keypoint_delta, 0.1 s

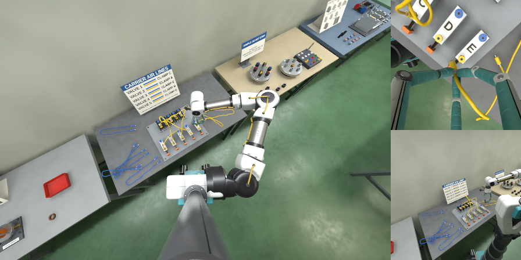R 17 962 430, 3 100 -9, 71 4 70, 3, tips 0 -10 199, 5 4 199, -5 4 199. Base. Head -2 69. Camera 1141, 0 93 36, 100 0 0

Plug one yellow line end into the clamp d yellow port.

R439503459529502527532493536t500512496i484490493m515490493 B500500500
